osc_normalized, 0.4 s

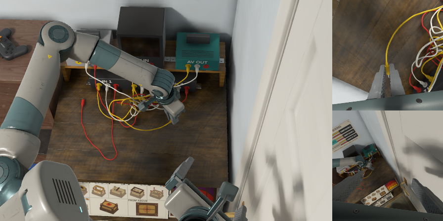R 304 -223 676, 66 30 -69, 5 -93 -36, 128. L 654 187 101, 18 -2 -98, 14 99 0, 11. Base. Camera -41 -419 1527, 41 38 -83, 66 -75 -1

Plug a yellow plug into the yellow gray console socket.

[0.000, 0.004, 0.001, 0.000, 0.000, 0.000, -1.00, -0.451, 0.444, 0.134, -0.005, -0.008, 0.666, 1.00, 0.000, 0.000, 0.000]
